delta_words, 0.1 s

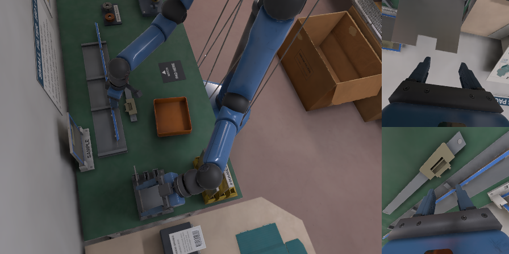R -195 1025 580, -16 99 0, -25 -4 -97, 50. L -44 861 137, -84 50 -24, 27 0 -96, 70. Base. Camera 1082, 11 90 41, 99 -12 0

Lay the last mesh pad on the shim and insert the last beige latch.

R right 9 near 8 tipaway 1 ccw 13 tipleft 2 L right 0 B500500500
